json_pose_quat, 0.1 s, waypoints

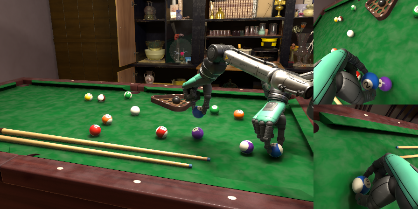R 445 189 36, -16 13 -98, 62 79 0, 23, tips 15 20 124, 15 71 125, 6 44 68, -10 40 61, -20 39 55. L 686 122 116, 1 0 -100, -77 64 -1, 23, tips 15 -19 124, 15 -70 125, 6 -45 63, -10 -43 56, -22 -41 51. Base. Camera 547 988 396, 30 -91 -29, -95 -31 -2
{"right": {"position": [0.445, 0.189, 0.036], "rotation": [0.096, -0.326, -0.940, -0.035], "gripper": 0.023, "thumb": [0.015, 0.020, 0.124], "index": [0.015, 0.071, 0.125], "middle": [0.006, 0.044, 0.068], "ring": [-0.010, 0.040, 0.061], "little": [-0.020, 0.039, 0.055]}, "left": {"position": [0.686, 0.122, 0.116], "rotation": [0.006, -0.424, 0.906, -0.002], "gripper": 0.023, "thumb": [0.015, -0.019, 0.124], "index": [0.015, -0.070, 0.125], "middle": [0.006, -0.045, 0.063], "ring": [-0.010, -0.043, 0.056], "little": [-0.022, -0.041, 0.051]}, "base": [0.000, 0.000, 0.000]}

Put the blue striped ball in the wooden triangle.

{"right": {"position": [0.447, 0.181, 0.051], "rotation": [0.094, -0.331, -0.938, -0.037], "gripper": 0.008, "thumb": [0.016, 0.034, 0.121], "index": [0.017, 0.057, 0.122], "middle": [0.006, 0.044, 0.066], "ring": [-0.010, 0.041, 0.059], "little": [-0.020, 0.039, 0.054]}, "left": {"position": [0.685, 0.122, 0.116], "gripper": 0.008, "thumb": [0.015, -0.034, 0.121], "index": [0.017, -0.055, 0.122], "ring": [-0.010, -0.044, 0.055], "little": [-0.021, -0.041, 0.051]}, "base": [0.001, 0.000, 0.001]}
